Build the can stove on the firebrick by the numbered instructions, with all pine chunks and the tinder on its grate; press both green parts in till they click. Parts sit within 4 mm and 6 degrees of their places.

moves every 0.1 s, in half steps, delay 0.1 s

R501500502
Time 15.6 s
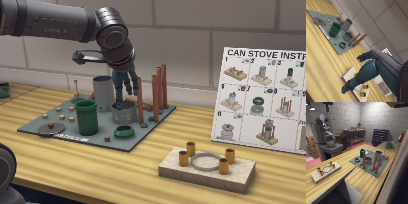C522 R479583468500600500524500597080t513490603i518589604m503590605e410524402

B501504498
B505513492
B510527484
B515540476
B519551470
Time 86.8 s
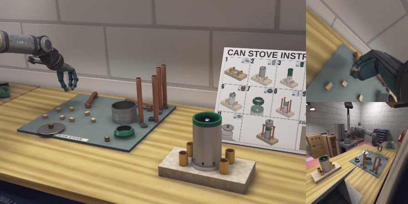C522 R413619604500600501561499580009t513528604i517550605m503550605e367558512

R475460439
R477474449
R486484467
hold
hold
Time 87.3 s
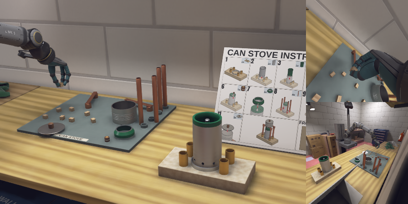C522 R408612595500600501561499580009t513528604i517550605m503550605e363545503

hold
hold
B500499500
B500493500
R502500499 B500481500
B500466500
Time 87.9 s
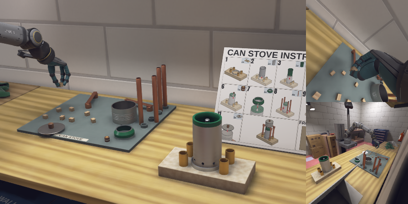C522 R409611594500600500561500580009t513528604i517550605m503550605e363544502

B500453500
B499443500
B499436500
B499432500
B500432500
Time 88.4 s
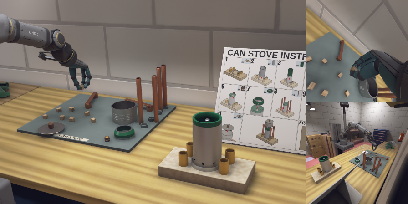C522 R433611582500600501561500579009t513528604i517550605m503550605e384544492

B500436500
B500443500
B500452500
B500464500
B500478500
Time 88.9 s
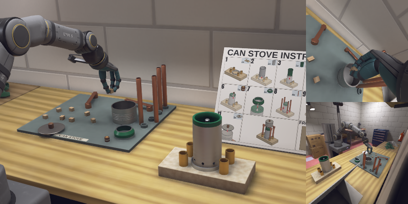C522 R459611569500600501561500580009t513528604i517550605m503550605e411544478

hold
hold
hold
hold
hold
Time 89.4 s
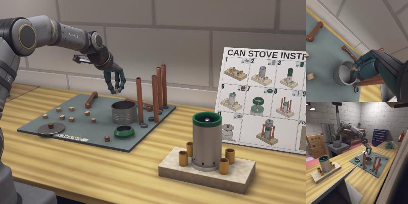C522 R462612568500600501561500580009t513528604i517550605m503550605e416544476

R505484487500502500500
R508468471
R518446445502506499500
R529434422502508499500
R542430399504510498500
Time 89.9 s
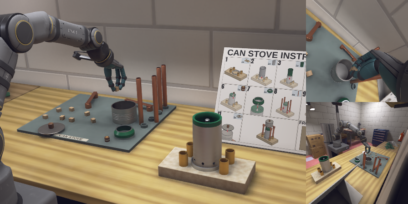C522 R463607563500600501562499579009t513528604i517550605m503550605e416542473

R557434388501510497500
R570446382501510497500
R583458382501510497500
R591470385501512497500
R599478388501512497500
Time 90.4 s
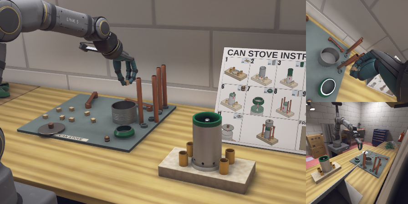C522 R475596542502600503567497574009t513528604i517550605m503550605e415531458

R603482390502512499500t500510497m501496498
R604484390502512499500
R604486390501512497500
R603486390501512497500
R603488390501512497500
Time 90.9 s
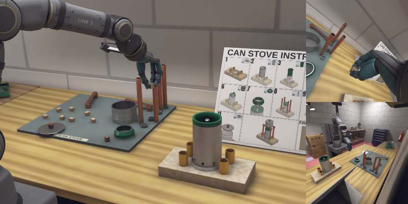C522 R495592520504600504573495568009t513528604i517549605m504550605e418529449

R603490390501512497500
R603494388501512497500
R602498389501512497500
R602504389501510497500
R599510392501510497500
